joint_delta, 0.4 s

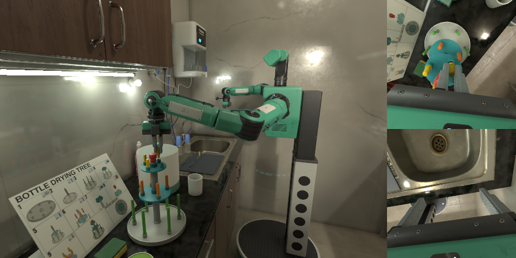R joints 125 79 -122 114 -83 89 -146, 477 -450 289, 0 0 -100, -1 -100 0, 110. L joints 74 76 -55 70 80 -106 -78, 536 706 325, 0 0 -100, -94 -34 0, 11. Torso joints 756. Base. Camera 120 1424 609, 33 -91 -23, -94 -34 -2

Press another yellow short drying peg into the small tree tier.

R500499500500500500501500 L479504497502506523499490 B500500500
